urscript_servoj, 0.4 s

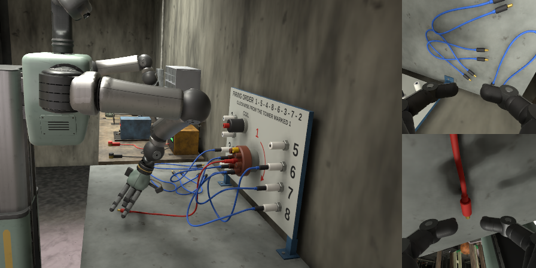R joints 87 10 -119 114 -54 8 -54, 257 10 36, -40 10 -91, -40 -91 8, 25, tips 0 -22 129, 23 101 130, 0 21 131, -23 101 131. L joints 90 90 -79 112 -81 18 27, 443 427 254, 20 -34 -92, 1 94 -35, 24, tips 0 22 129, 23 -102 129, 0 -20 130, -23 -101 131. Torso joints 819. Base. Camera 175 -1183 602, 28 93 -23, 96 -27 6
servoj([1.5264, 0.1772, -2.0780, 1.9918, -0.9353, 0.1352, -0.9512]) # right
rq_move(205) # right
set_thumb([0.000, -0.022, 0.129]) # right
set_index([0.023, 0.101, 0.130]) # right
set_middle([0.000, 0.021, 0.131]) # right
set_ring([-0.023, 0.101, 0.131]) # right
servoj([1.5697, 1.5737, -1.3717, 1.9521, -1.4196, 0.3152, 0.4648]) # left
rq_move(206) # left
set_thumb([0.000, 0.022, 0.129]) # left
set_index([0.023, -0.102, 0.129]) # left
set_middle([0.000, -0.020, 0.130]) # left
set_ring([-0.023, -0.101, 0.131]) # left
set_torso([0.819])
set_base([0.000, 0.000, 0.0000])

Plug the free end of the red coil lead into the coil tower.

servoj([1.4673, 0.1518, -2.1150, 1.9267, -0.9112, 0.0996, -0.9939]) # right
set_index([0.023, 0.103, 0.129]) # right
set_middle([0.000, 0.020, 0.130]) # right
set_ring([-0.023, 0.103, 0.129]) # right
set_ring([-0.023, -0.103, 0.128]) # left
set_base([0.000, 0.000, -0.0001])
